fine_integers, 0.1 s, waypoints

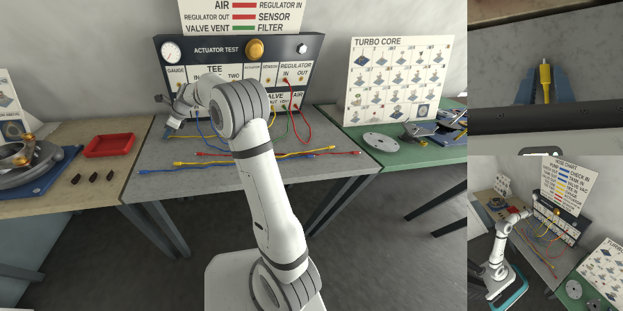R 622 362 857, 5 60 -80, 100 -9 0, 23. Base. Camera 5 139 1278, 72 -10 -69, -14 -99 0
62197,36230,85689,-19451,-17719,-6452,2268,0,0,0

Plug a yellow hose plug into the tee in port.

62225,36212,85709,-19534,-17737,-6418,0,0,0,3
